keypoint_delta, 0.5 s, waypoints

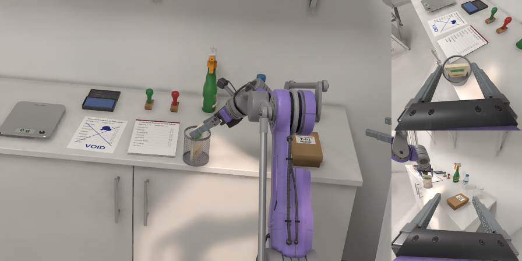R 549 855 1542, -66 19 73, 73 -6 68, 80. L 68 971 1694, -63 69 36, 49 -1 87, 73. Camera 1088, 3 50 87, 100 -5 0

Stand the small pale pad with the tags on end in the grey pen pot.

L509484495503499506496499494
